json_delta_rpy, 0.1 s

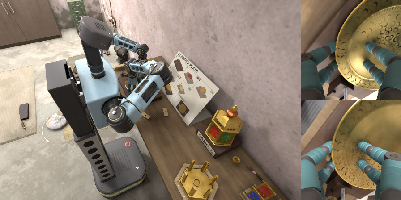R 276 173 62, 7 7 -100, 71 69 9, 36, tips 19 -32 132, 19 19 130, -19 20 130, -19 -33 133. L 378 271 61, -6 -7 -100, -71 -70 9, 43, tips 19 31 131, 19 -28 130, -19 -28 130, -19 31 131. Base. Camera 10 -657 896, 28 61 -74, 91 -42 0

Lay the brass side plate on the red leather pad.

{"right": {"position": {"x": -2.5, "y": -1.8, "z": 0.0}, "grip": 0.37, "thumb": {"thumb_x": 0.0, "thumb_y": -1.9, "thumb_z": -0.3}, "index": {"index_x": 0.0, "index_y": 1.8, "index_z": 0.0}, "middle": {"middle_x": 0.0, "middle_y": 2.1, "middle_z": -0.8}, "ring": {"ring_x": 0.0, "ring_y": -1.9, "ring_z": -0.4}}, "left": {"position": {"x": 1.9, "y": 2.2, "z": 0.1}, "grip": 0.34}}
